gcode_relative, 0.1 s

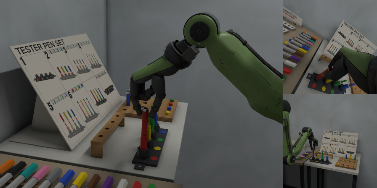R 443 -165 982, 3 0 -100, 100 -3 3, 7, tips 18 31 125, 15 61 126, 7 45 72, -10 41 64. Camera 269 366 1208, 31 -90 -31, -94 -34 3

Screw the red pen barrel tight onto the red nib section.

G91 G1 X0.0 Y0.0 Z0.0 A0.0 B0.0 C0.0 S8.6
M100 (thumb) -4.8 1.8 0.1
M100 (index) 4.5 -1.4 0.0
